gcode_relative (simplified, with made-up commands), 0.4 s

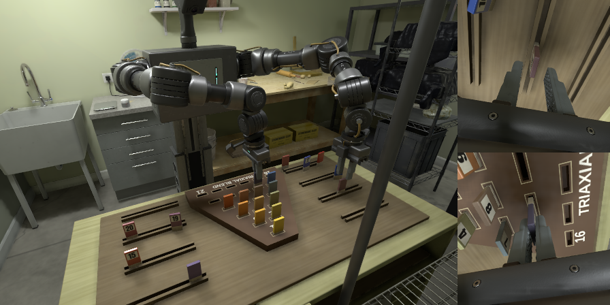R 467 77 95, 0 12 -99, -100 4 0, 7. L 615 340 101, 0 0 -100, 100 -4 0, 29. Base. Camera 1085 -324 571, -80 37 -46, 44 90 -4

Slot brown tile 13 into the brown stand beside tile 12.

T1 G91 G1 X-0.1 Y1.0 Z-8.6 A0.2 B-0.4 C-0.5 S5.8
T2 G91 G1 X1.2 Y-0.6 Z-18.0 A0.6 B-0.3 C-1.0 S29.4
